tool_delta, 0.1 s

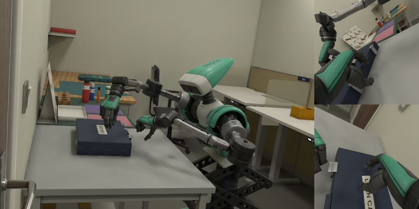R -166 428 1591, 1 100 -4, -26 -3 -97, 44, tips 15 17 124, 24 76 125, 6 77 125, -10 40 66, -21 39 60. L -13 467 1626, -31 89 35, 60 46 -65, 43, tips 15 -18 124, 23 -76 125, 6 -76 125, -10 -40 66, -21 -39 60. Base. Camera 541, 2 19 98, 99 -12 0

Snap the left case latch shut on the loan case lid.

R499501500499499500501t500500500i500499500r500500500l500500500 L501499500t500499500r500500500l500500501 B500500500
